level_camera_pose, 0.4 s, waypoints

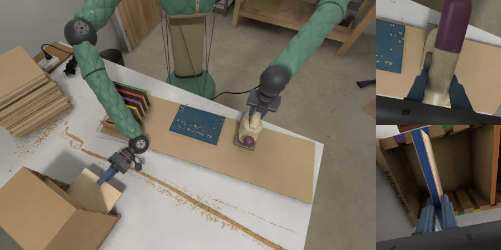R -366 766 179, -62 0 -79, 0 -100 0, 11. L 264 679 431, 0 100 0, 94 0 -35, 34. Base. Camera 1669, -3 87 49, 100 3 0
R408692295438500421500400500011 L566670358500600500594500465034 B500500500

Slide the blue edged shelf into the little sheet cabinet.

R407691293438499422500400501000 L566669358500600500594500465024
